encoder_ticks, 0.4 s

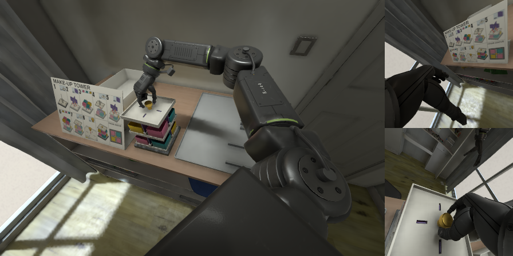R joints 101 40 -100 71 133 -74 -69, 570 -168 244, 0 1 -100, -7 100 1, 24, tips 12 14 104, 12 65 106, 6 36 62, -8 34 55, -18 33 50. L joints -24 127 29 118 89 -50 57, 504 264 306, 0 0 -100, -100 0 0, 81, tips 13 10 103, 18 -89 104, 3 -90 105, -11 -90 102, -24 -88 86. Torso joints 756. Base. Head -38 49. Camera 115 -48 584, 52 -40 -76, -61 -79 0
3195,2505,909,2856,3562,1205,1264,24,12,14,104,12,65,106,6,36,62,-8,34,55,-18,33,50,1773,3494,2383,3394,3057,1479,2693,81,13,10,103,18,-89,104,3,-90,105,-11,-90,102,-24,-88,86,756,0,0,2048,1617,2605

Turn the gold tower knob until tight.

3206,2517,896,2886,3542,1244,1326,13,13,19,104,12,56,106,6,37,62,-8,34,55,-18,33,50,1772,3494,2383,3394,3057,1479,2693,81,13,10,103,18,-89,104,3,-90,105,-11,-90,102,-24,-88,86,756,0,0,2048,1618,2604
